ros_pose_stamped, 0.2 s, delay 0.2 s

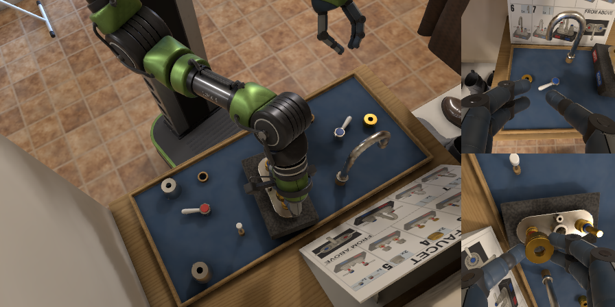R 650 -137 162, -14 2 -99, -92 36 14, 24, tips 0 -21 145, 12 20 146, -12 20 146. L 492 205 210, 74 -21 -64, -27 -96 0, 17, tips 0 18 145, 12 -17 147, -12 -16 147. Base. Camera 833 -324 914, -40 19 -90, 63 76 -12
right_pose: {position: {x: 0.6498, y: -0.1367, z: 0.1615}, orientation: {x: 0.563, y: -0.823, z: -0.049, w: 0.049}}
right_gripper: {position: 0.0243}
right_thumb: {thumb_x: 0.0000, thumb_y: -0.0214, thumb_z: 0.1447}
right_index: {index_x: 0.0115, index_y: 0.0201, index_z: 0.1463}
right_middle: {middle_x: -0.0115, middle_y: 0.0198, middle_z: 0.1463}
left_pose: {position: {x: 0.4916, y: 0.2050, z: 0.2096}, orientation: {x: 0.897, y: -0.122, z: 0.421, w: 0.057}}
left_gripper: {position: 0.0170}
left_thumb: {thumb_x: 0.0000, thumb_y: 0.0175, thumb_z: 0.1452}
left_index: {index_x: 0.0115, index_y: -0.0168, index_z: 0.1467}
left_middle: {middle_x: -0.0115, middle_y: -0.0163, middle_z: 0.1466}
base: {forward: 0.0000, left: 0.0000, turn_left: 0.000}

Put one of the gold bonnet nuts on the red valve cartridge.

right_pose: {position: {x: 0.6539, y: -0.1298, z: 0.1579}, orientation: {x: 0.569, y: -0.819, z: -0.047, w: 0.045}}
right_gripper: {position: 0.0095}
right_thumb: {thumb_x: 0.0000, thumb_y: -0.0126, thumb_z: 0.1413}
right_index: {index_x: 0.0115, index_y: 0.0113, index_z: 0.1435}
right_middle: {middle_x: -0.0115, middle_y: 0.0127, middle_z: 0.1443}
left_pose: {position: {x: 0.4908, y: 0.2045, z: 0.2100}, orientation: {x: 0.897, y: -0.122, z: 0.421, w: 0.057}}
left_gripper: {position: 0.0172}
left_thumb: {thumb_x: 0.0000, thumb_y: 0.0171, thumb_z: 0.1452}
left_index: {index_x: 0.0115, index_y: -0.0165, index_z: 0.1469}
left_middle: {middle_x: -0.0115, middle_y: -0.0165, middle_z: 0.1468}
base: {forward: 0.0000, left: -0.0001, turn_left: 0.000}
